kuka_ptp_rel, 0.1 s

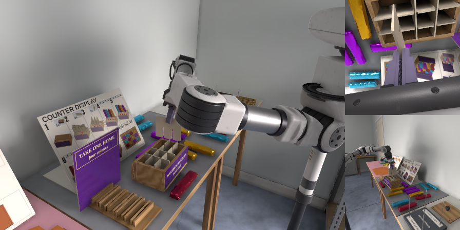R joints -22 103 84 113 89 87 109, 645 -283 224, 22 -8 -97, 37 93 1, 2. Torso joints 665. Base. Camera 641 597 633, -1 -91 -40, -100 -1 3

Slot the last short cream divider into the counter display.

PTP_REL {A1 0.27, A2 -0.68, A3 1.02, A4 0.19, A5 0.94, A6 -0.67, A7 0.63}
GRIP(0.0)
